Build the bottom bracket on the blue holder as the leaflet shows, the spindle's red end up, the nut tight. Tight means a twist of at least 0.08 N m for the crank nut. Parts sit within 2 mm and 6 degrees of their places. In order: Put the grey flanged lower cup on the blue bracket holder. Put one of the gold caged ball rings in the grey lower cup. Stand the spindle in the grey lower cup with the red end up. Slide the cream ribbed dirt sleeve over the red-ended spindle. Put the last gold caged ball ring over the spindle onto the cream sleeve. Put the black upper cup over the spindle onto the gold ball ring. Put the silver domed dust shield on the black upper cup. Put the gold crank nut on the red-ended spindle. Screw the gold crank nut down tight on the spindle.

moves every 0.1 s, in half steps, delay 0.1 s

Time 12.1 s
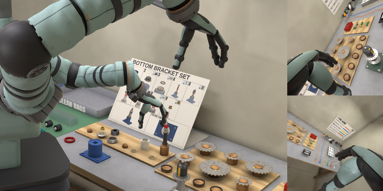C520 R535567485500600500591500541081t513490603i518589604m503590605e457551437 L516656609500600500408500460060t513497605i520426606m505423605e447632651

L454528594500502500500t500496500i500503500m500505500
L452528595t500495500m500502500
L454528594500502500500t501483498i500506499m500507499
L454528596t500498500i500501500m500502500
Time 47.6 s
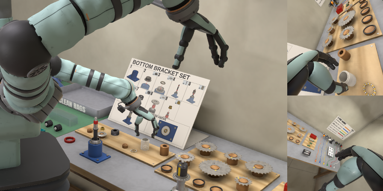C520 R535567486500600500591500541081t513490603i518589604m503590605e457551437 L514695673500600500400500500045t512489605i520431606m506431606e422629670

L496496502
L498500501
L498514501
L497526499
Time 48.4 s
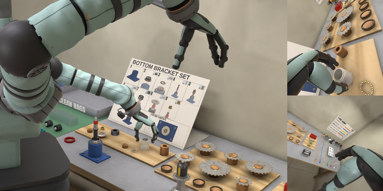C520 R535567486500600500591500541081t513490603i518589604m503590605e457551437 L514701673500600500400500500045t512489605i520431606m506431606e423632668

hold
hold
Lt501494500i500505500m500505500
hold
Li500505500m500506500
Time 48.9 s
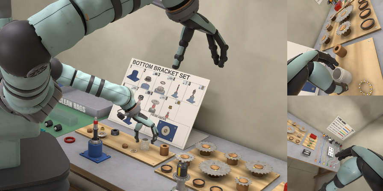C520 R534567486500600500591500541081t513490603i518589604m503590605e457551437 L514702673500600500400500500043t512488605i520432606m506432606e423632668

Lt500495500i500506500m500506500
Li500506500m500506500
Lt500496500i500506500m500506500
Lt499500500i500506500m500501500
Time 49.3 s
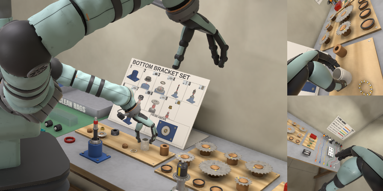C520 R534567486500600500591500541081t513490603i518589604m503590605e457551437 L514702673500600500400500500030t513482605i520440606m506440606e423632668

Lt500498499i500502499m500502499
Lt500493499i499502499m500503499
Lt501488498i499503499m499505499
Lt501487497i499505499m499505498
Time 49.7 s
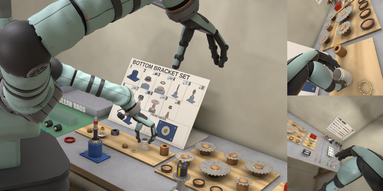C520 R534567486500600500591500541081t513490603i518589604m503590605e457551437 L514702673500600500400500500027t513482605i520442605m506442606e423632668

Lm500506498
L497490499i499507499m500507498
L498474501
L493458499
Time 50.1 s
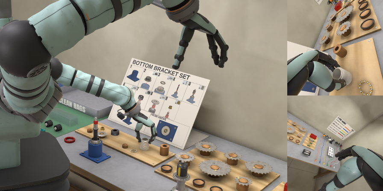C520 R535567486500600500591500541081t513490603i518589604m503590605e457551437 L514701673500600500400500500026t513481604i520442606m505442605e423631668

L483442494
L465434487500502500500
L444432481500504500500e442454536
L429430475498506501500
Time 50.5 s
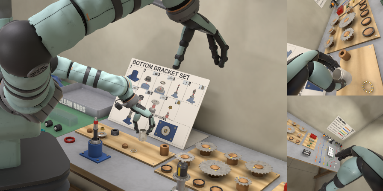C520 R535567486500600500591500541081t513490603i518589604m503590605e457551437 L509688671500600501400500501026t513481604i520443606m505442606e413623675

L422428474498510501500
L421428473498510501500
L421430473498510501500
L421434473498510501500
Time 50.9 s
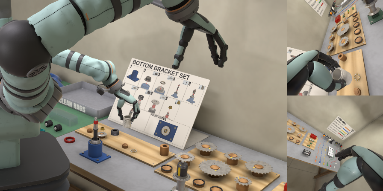C520 R534567486500600500591500541081t513490603i518589604m503590605e457551437 L494675667500600501400500506026t513481604i520443606m505442606e401613680

L420440471496510502500
L423452472498508501500
L429472475498506501500
L443488479498506501500
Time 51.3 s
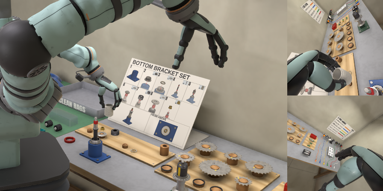C520 R534567486500600500591500541081t513490603i518589604m503590605e457551437 L475661660501600501401501513026t513481604i520443606m505442606e383595681

L457498485
L473502492499504503500
hold
L497498499498500501500
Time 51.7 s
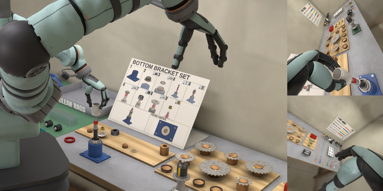C520 R534567486500600500591500541081t513490603i518589604m503590605e457551437 L467661658500600500401500517026t513481604i520443606m505442606e379590680

hold
hold
L502500499499500498500
L502502499498500496500
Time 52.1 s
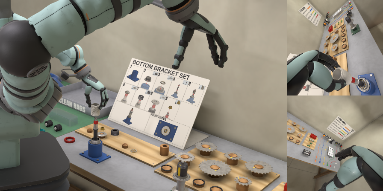C520 R534567486500600500591500541081t513490603i518589604m503590605e457551437 L467662658500600500401500516026t513481604i520443606m505442606e379590680

L499508498
L497516499
L499524498
L500528500
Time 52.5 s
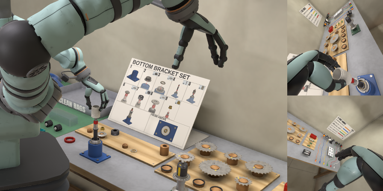C520 R534567486500600500591500541081t513490603i518589604m503590605e457551437 L467664657501600499401501516026t513481604i520443606m505442606e379592680

L500534500
L497538499
L497538499
L500540500
